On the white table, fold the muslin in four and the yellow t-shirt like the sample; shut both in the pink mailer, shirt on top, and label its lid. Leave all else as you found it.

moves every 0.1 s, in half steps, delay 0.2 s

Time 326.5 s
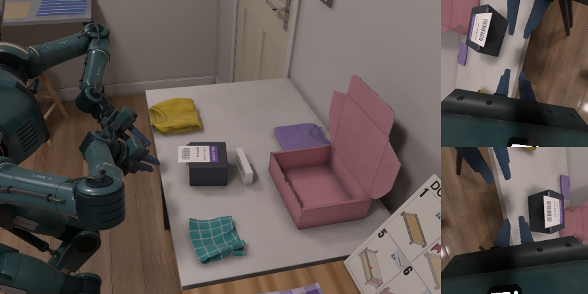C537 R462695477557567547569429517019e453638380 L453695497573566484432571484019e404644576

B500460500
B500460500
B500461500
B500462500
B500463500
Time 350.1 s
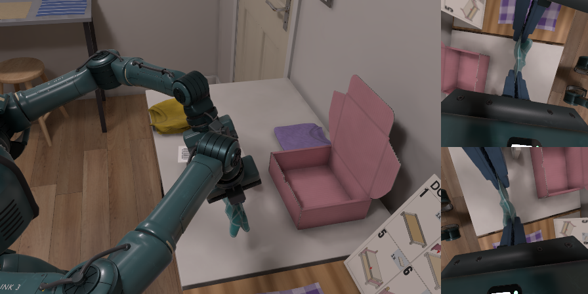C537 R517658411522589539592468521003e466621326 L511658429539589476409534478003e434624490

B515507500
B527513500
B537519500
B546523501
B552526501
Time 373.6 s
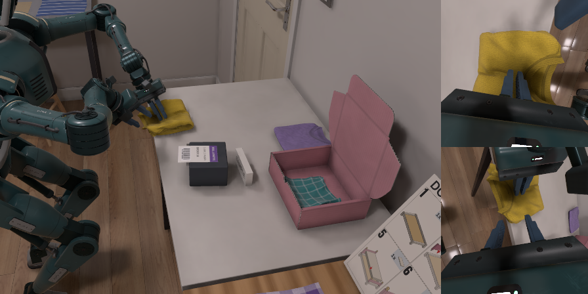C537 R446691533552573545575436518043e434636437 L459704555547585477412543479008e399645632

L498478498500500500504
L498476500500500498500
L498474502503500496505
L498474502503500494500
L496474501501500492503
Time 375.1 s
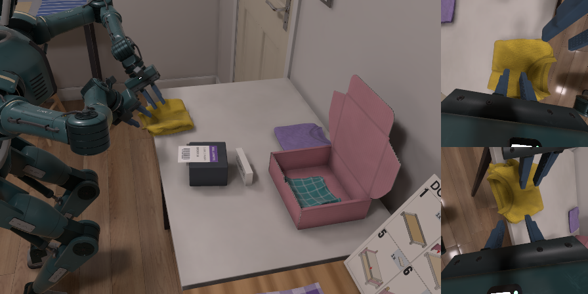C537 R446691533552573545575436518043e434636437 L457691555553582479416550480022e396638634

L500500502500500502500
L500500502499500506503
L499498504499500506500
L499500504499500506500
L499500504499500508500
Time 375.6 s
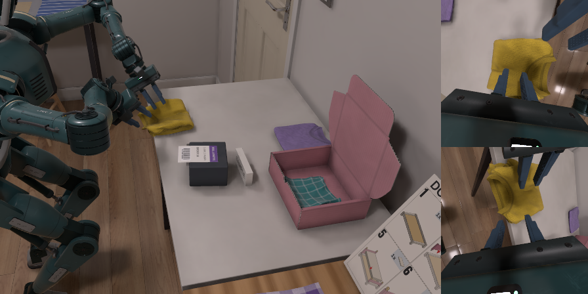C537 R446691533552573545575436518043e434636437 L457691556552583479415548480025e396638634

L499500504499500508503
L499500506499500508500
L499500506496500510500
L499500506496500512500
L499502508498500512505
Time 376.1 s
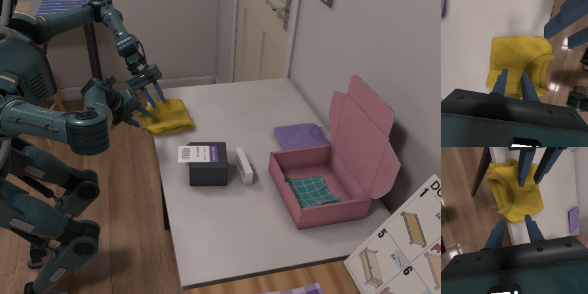C537 R446691533552573545575436518043e434636437 L456691557545586477411541479028e396637635

L499500508498500510500
L499500508498500510500
L498500510496500512500
L498502510496502513505
L498502512498500514500
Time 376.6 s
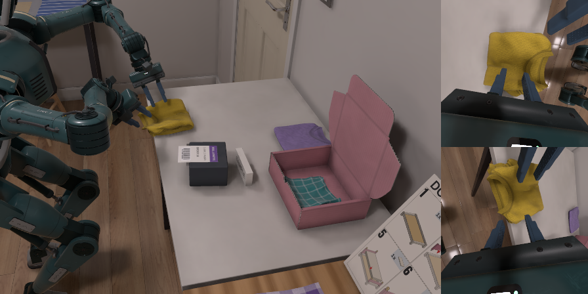C537 R446691533552573545575436518043e434636437 L456691559537590476408532478033e396637635

L498502510498500512500
L498502510498500512500
L498502510496500512504
L498504510496500512500
L498508512498500512500
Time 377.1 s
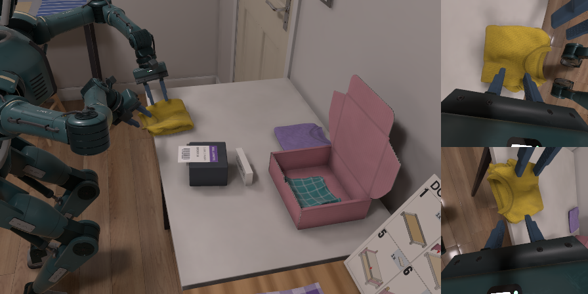C537 R446691533552573545575436518043e434636437 L456692562526593473405520478042e395638635

L498512512498500512500
L500512512498500512504
L498512512496500512500
L498514512496500510500
L497516516499500506500e495504505
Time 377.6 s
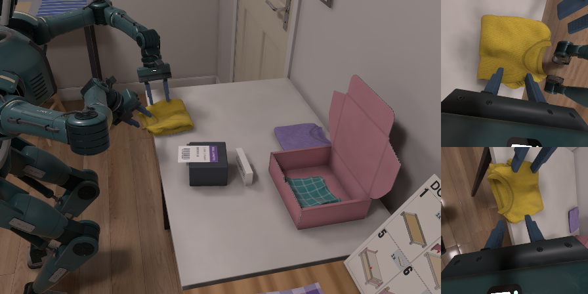C537 R446691533552573545575436518043e434636437 L455694565516594471403509477046e396640635

L497516518e495500505
L495516517
L495516515
L498516510
L499516508
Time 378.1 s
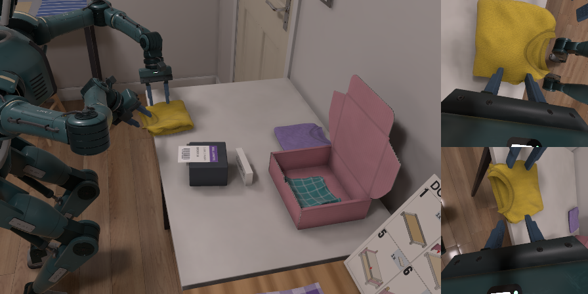C537 R446691533552573545574436518043e434636437 L454699569512595470403505477046e394642637

L499516506
L499514504
L500508502
hold
hold
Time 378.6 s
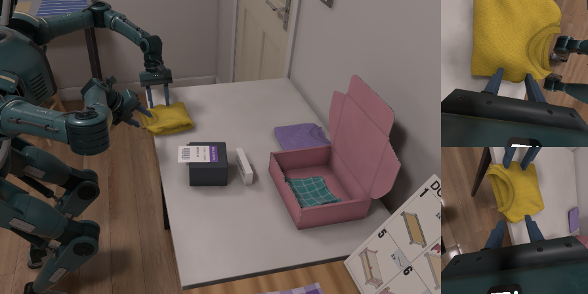C537 R446691533552573545575436518043e434636437 L454702571512595470403505477046e393644638

hold
L500502500
L500504500
L500506500
L500508500
L500508500
hold
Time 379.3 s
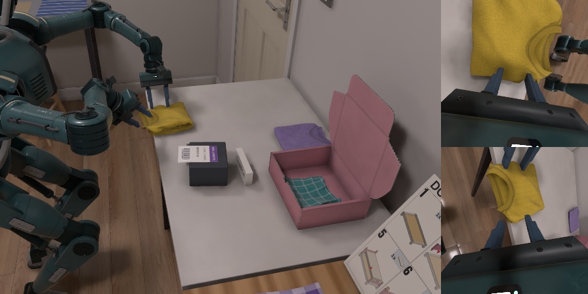C537 R446691533552573545575436518043e434636437 L454703571513595470403506477046e393645638

L500504500500500502500
hold
hold
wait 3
R498500502500500500503 L498490500
R498502502 L498478500
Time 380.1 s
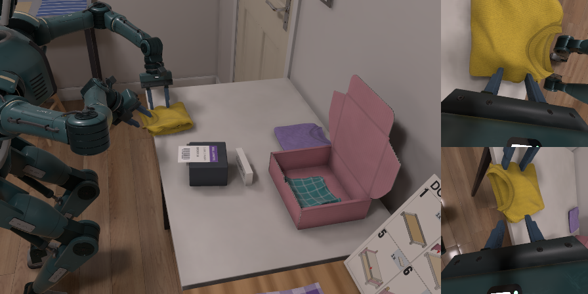C537 R446691533552573545575436518043e434636437 L454704571512595470403505477046e393645638

R498504502 L498474500
R498504502 L498474498501500496500
R496504501500498498500 L498476498501500492500
R494504501 L496478497504500487500
R496506501502500498503 L493480495505500485500
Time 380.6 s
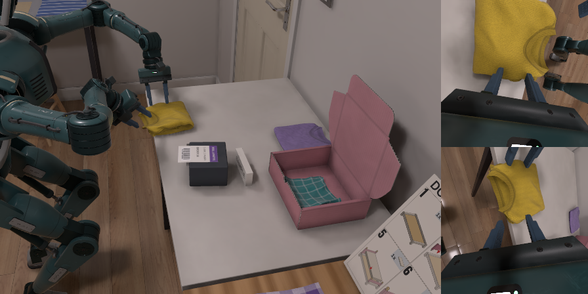C537 R445692534552572546574435518046e434636438 L454698571514594470403508477046e392642639

R495504503 L489480494505500483500e484480513
R495506503 L487482492503500482500
R493504503 L484484489503500480500
R493506503500500498500 L482486487505498481500
R493506503 L480488486505500481500
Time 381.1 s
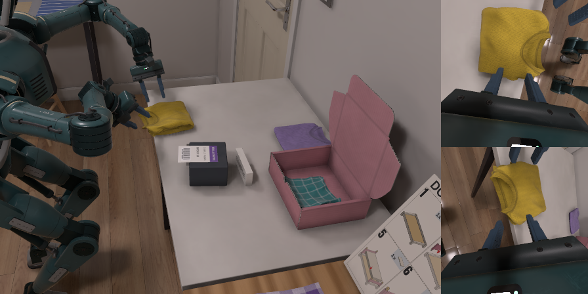C537 R444693534553571546574434517049e435638438 L450693569530592474406524478046e388639642

R495506503 L480492488505500481500
R495506503500500498504 L480496488504500478503
R493506503 L480500488506500479500
R493506503 L480504488505500481500
R496506501500500498500 L479508490505500483500
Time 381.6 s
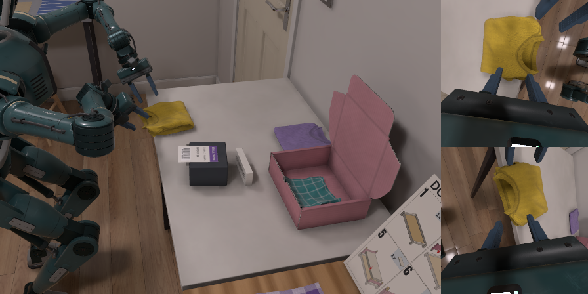C537 R442695535554570547572433517053e436640440 L445691565547585478412543479049e386638644

R496506501 L479510490505500483504
R493504503 L481510491505500485500
R495504503e503498507 L481512491505500485500
R496504501500500498503e503496507 L481514493502500486500
R498504502 L483512493502500488503
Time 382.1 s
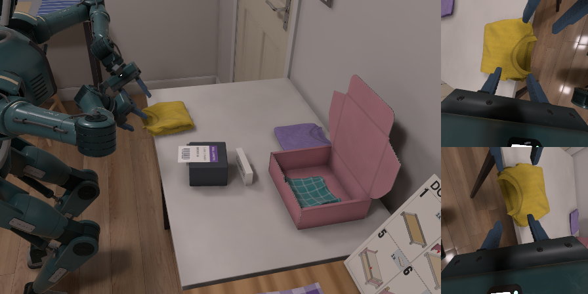C537 R441696536554570547572433517053e436641442 L440693563560578481420557481053e386641644

R498504502 L487512494502500490500
R498504502 L489512494504500490500
L492506497
L496502499500500498500
L500500500
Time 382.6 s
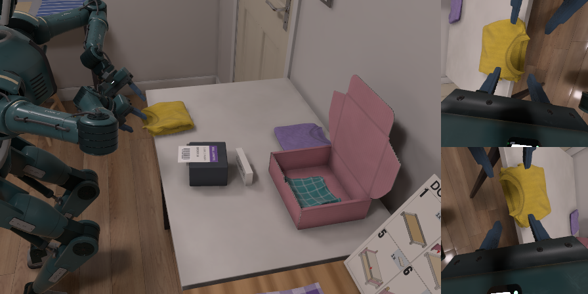C537 R440697536555569547571432517056e437641443 L436696561567573483425564483056e387644644

hold
R500500500500500500504 L500500500500500500503
R502504500 L500504500
R502508500500500498509 L500508500500500498507
R504510501 L502510500501500496500
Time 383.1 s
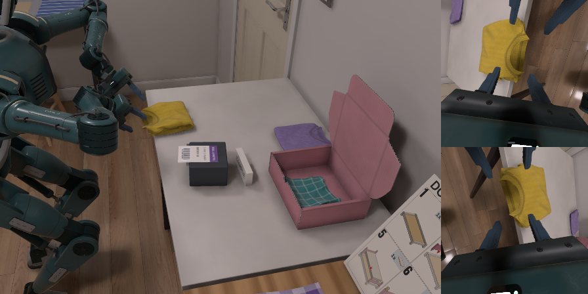C537 R440697536555569547571432517060e437641443 L436696561567572482426565482059e387645644

R504510503500500498507 L502512502501500496507
R504512503500500498500 L502514502501500496500e503502496
R506512503501500496508 L502514502501500496507e501506496
R508512503 L502512500501500494500
R508512503500500498505 L504514503501500494505
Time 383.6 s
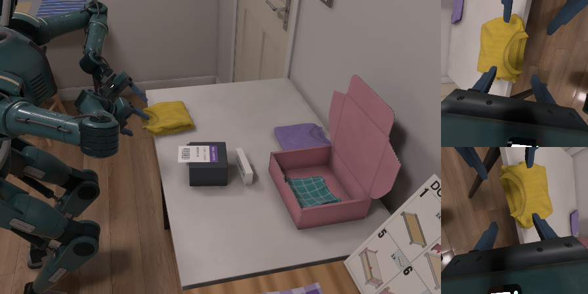C537 R442700537557568547570430517081e437644444 L436700561569570483428567483080e387647643

R510514504500500498500 L506516503
R512512504500500498504 L508512503502500498505
R512512504 L510512504
R512510502500500500505 L510512504500500498504
R514508502 L512510504
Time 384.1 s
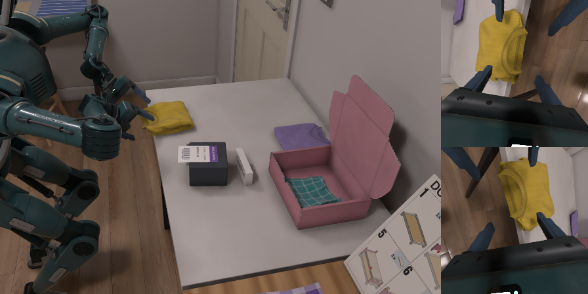C537 R444703538558567547569429516090e438646445 L438703562571568484430570484090e387650643

R513508504500500500503 L513510504500500500504
R512508504 L513508504500500500500
R510506504 L510506502
R508504501 L510504502
R508502501 L508504501500500498500
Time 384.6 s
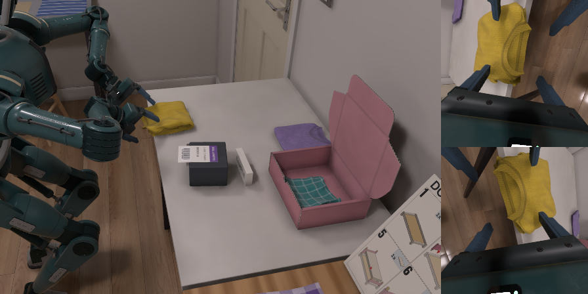C537 R447705539558567547569429516098e438647445 L441706563572568484430570484098e387651643

R506502501
R502500500500500500503 L500502500500500500503
R500500500 L500500500
hold
hold
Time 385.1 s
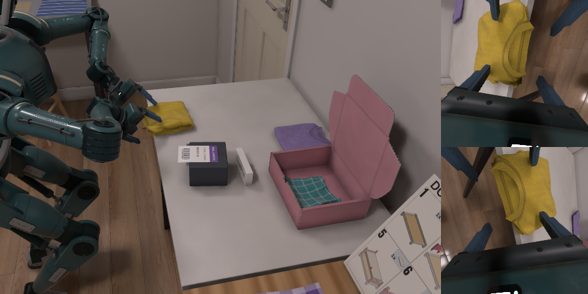C537 R449706539558567547569429517101e438647445 L442706563572567484431570484101e387652643

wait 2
R502504500
R504506503
R504510503
R504512503
R502514502
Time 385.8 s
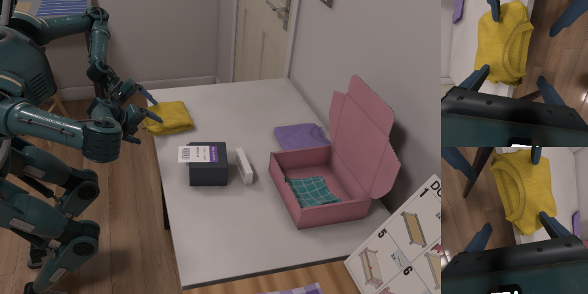C537 R449706539558567547569429517101e438647445 L442706563572567484431570484101e387652643

R502516502502500500500
R502516500
R502516500
R500516500
R498516500e502504502
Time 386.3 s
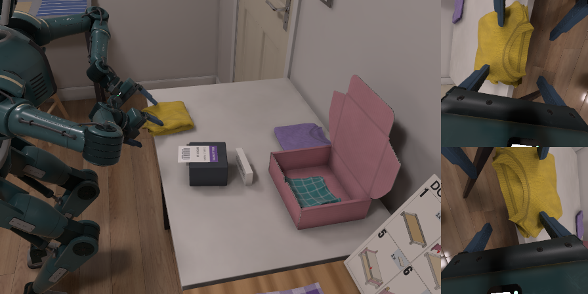C537 R450710540558566548569429516101e438650445 L442706563572567484431570484101e387652643

R500512500
R500510500
R496508499
R494506497
R492506497
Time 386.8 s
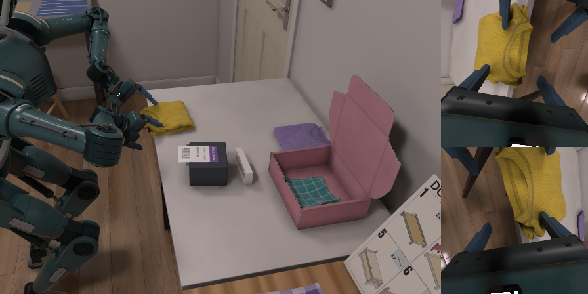C537 R450713540558566548568428516102e438652446 L442706563572567484431570484101e387652643

R490506496
R488506496
R488506496
R490506498
R492506499
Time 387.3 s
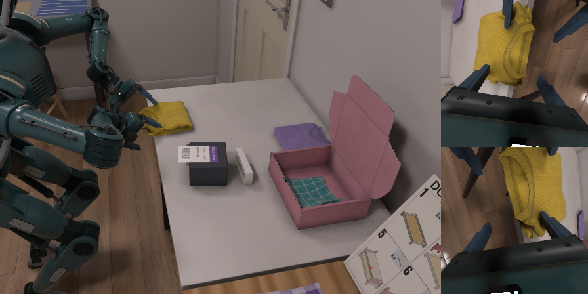C537 R448713539559565548568428516102e438653445 L442706563572567484431570484101e387652643

hold
hold
hold
R496496497497500504500 L502500502
R496486497497500506500 L501502504
R498480500 L501502504
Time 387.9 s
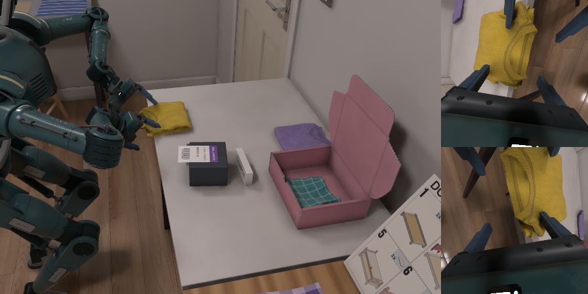C537 R447713539559565548568428516102e438653446 L442706563572567484431570484101e387652643

R502478500 L502502502
R502484500500500502500 L504502503
R502488500500500502500 L504502503
R506492503 L508504503
R510496504500500500497 L512504504
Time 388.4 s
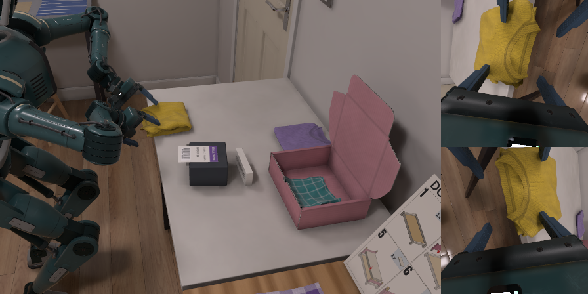C537 R447709539557568547570430517101e438649445 L443706564572567484431570484101e386652644

R515498507 L513504504
R519500507e503486505 L516504503
R523500508e502488511 L518504503
R521498508e501494504 L519502505
R519498507 L517500505
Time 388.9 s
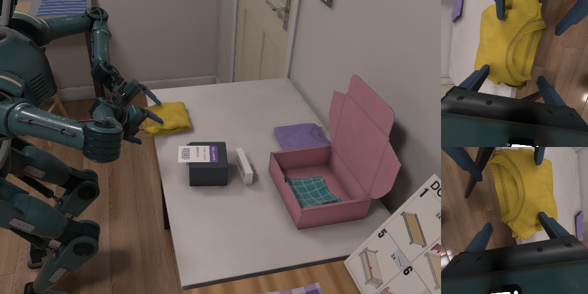C537 R450708540556568547570430517098e438647445 L446708565572567484431570484101e387652644

R515500507500500500496 L516500503500500498497
R515500507 L514500502
R515498507500500500494 L513498504
R512498504 L512498504e505488497
R508498501500500500493 L508498501500500500492e504488499
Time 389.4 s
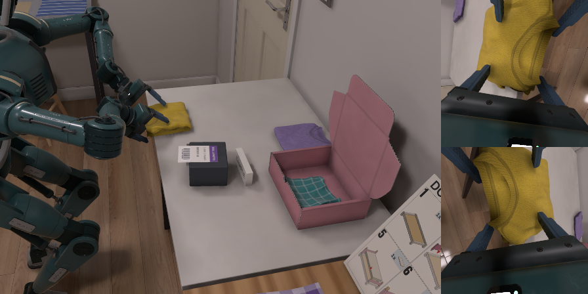C537 R455707542556568547570430517094e438646447 L450708566573567484431571484098e387652643

R502498500 L502496500e500498500
R498498500500500500493 L498496500500500502492e497500504
R494496499 L494494499e497496504
R492496497500500500492 L492494499500500500490e498498502
R492494499 L490494498e498498502
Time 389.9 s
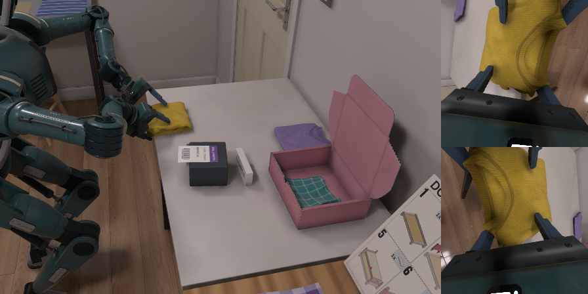C537 R457707542556568547570431517077e438646447 L452707566572567484431571484082e387650643

R490494498500500500490 L488496496500500500490e500498500
R490494498 L488494496
R490494496500500500490 L488494496500500500490
R488494496 L488492498
R488494498500500500494 L490494498500500500490
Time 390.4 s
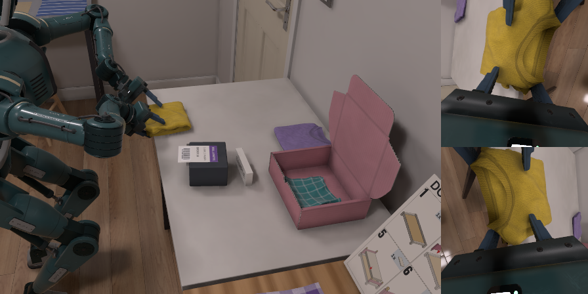C537 R454705542556568547570430517055e438645446 L449705566572567484431571484060e387649643

R490494498 L490496498
R492496499500500500492 L492496499500500500493
R494496499 L492496497
R494496499500500500494 L492498497500500500492
R494498499 L494498497
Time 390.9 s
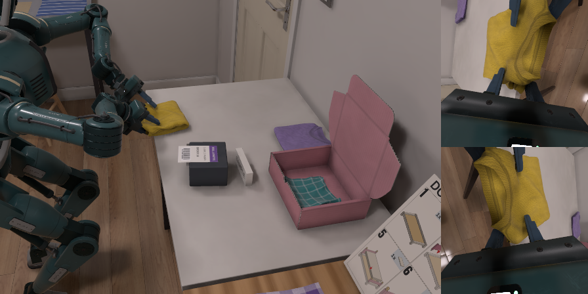C537 R451704541556568547570430517037e438645446 L446704565573567484431571484039e387649644

R494500499500500500493 L494500499500500500494
R494502499 L494500499
R494502499500500500494 L496502499500500500493
L496502499
R498502500498500500494 L496504499500500500494
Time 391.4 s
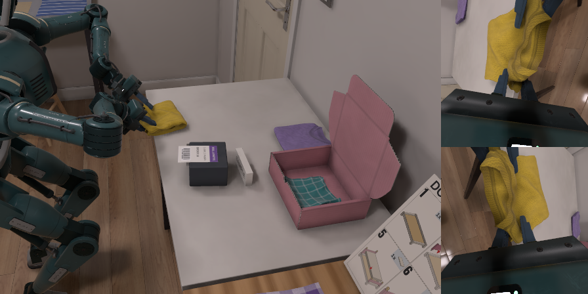C537 R450703541556568547570430517024e438645446 L445704565573567484431571484025e386649644

R496502499 L496504499
R496502497500500500496 L496504499500500500494
R496504497 L496504499
R496504499500500502495 L496506499500500502495
R496504499500500502495 L496506499500500502495
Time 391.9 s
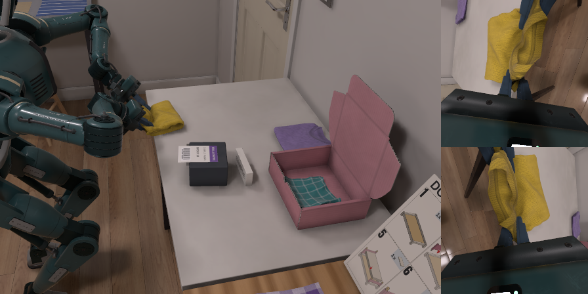C537 R449704541557568547570430517009e438645446 L444704564573566484432571484011e386650644

R496508499 L496508499500500502495
hold
hold
hold
hold
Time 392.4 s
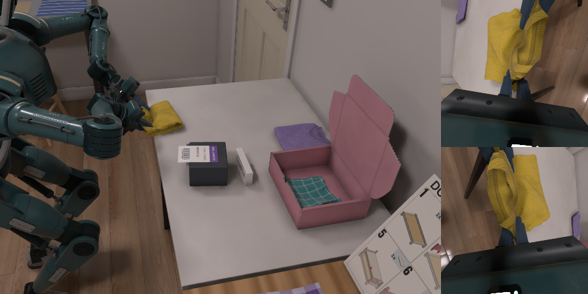C537 R449704541557568547569430517007e438646446 L443704564573566484432571484010e386651644

hold
R498500500 L498500500
R500492500497502504500 L500492500497502504500
R500486500495502503500 L504486501495502505500
R502482500495502503500e501478508 L506482501495502505500
R504478501497504504500e501474506 L506480501497502504500e495480503
R506474501498504502500 L506478501497504504500e495474505
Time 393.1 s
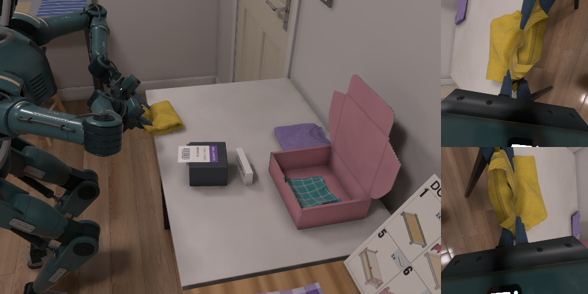C537 R449701541556570545571432517006e438643447 L444702564571568481430569483010e385649645

R508472501496504501500 L510474502495504503500
R508476501495504503500 L510476502495504503500
R510472502495504503500 L512472502495502503500
R510470502 L512472502495502503500
R510468502496502501500 L512474502493504503500
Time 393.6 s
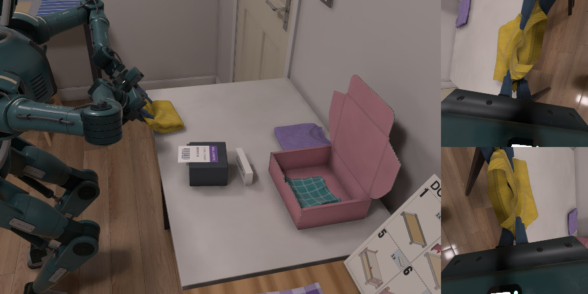C537 R450694541556573540573434517006e439637448 L446695565568569477427566483010e383643646

R512470502495504503500 L516474503495504505500
R516468503495504505500 L520470501495504505500
R518468501495504505500 L520470499495504505500
R520466501495502505500 L520470501495502505500
R522466502495502505500e493468505 L522470500493502505500
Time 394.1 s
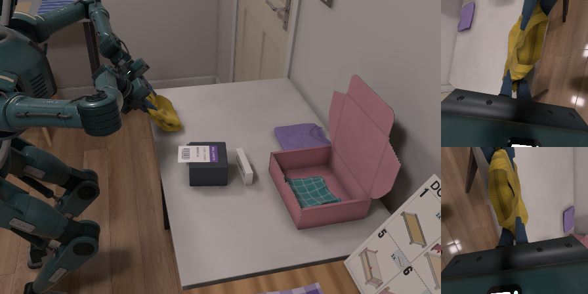C537 R454686541555576536576437518006e438631449 L451688565565571472424562482010e382638647

R524466500493504505500e495470505 L524470500493504505500e501478496
R524466500493504505500 L526470500493504505500
R524468500495504505500 L526472500495504505500
R524468500495504503500 L527472498495502503500
R526468500495502503500 L526472500497502504500
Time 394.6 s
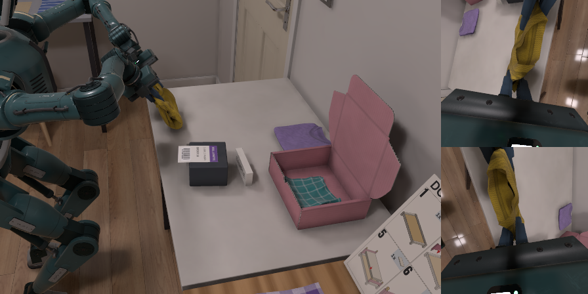C537 R460677541552580530579442519006e437624451 L457680565560572466420558481010e383633646

R526468500497500504500 L528472501497500506500
R526472500499500504500 L529472499
R527472498499502504500 L527474498499500504500
R529472499499502504500 L527476498499500504500
R529474499499500504500 L527474498499500504500
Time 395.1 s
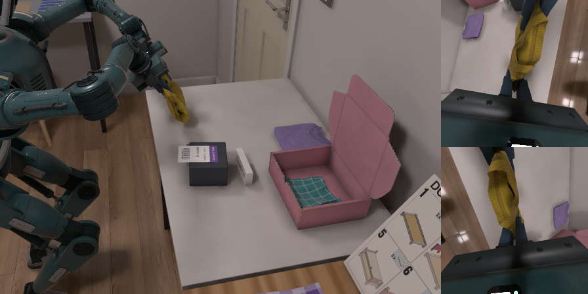C537 R467669541549583528582445519006e436621451 L465672565557574464418554480010e386630643

R529476499499500504500 L527476498499500504500
R527476498499500504500 L527478498497500504500
R529476499497500504500 L527478498497500504500
R529478499497500504500 L527480496499500504500e515488482
R527480498499500504500 L527480496499500504500e515486480
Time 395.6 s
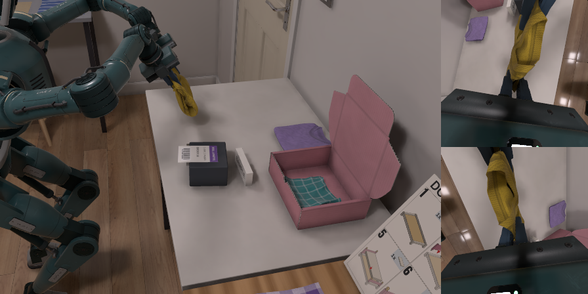C537 R474663541546585527583448519006e436620452 L471667565555575463417551480010e389628639

R525482496499500504500 L525482498499500504500
R525482496 L523484498499500504500
R525482498500500502500 L523484498499500504500
R523484498499500504500 L521486497
R523486498 L519486497498500502500
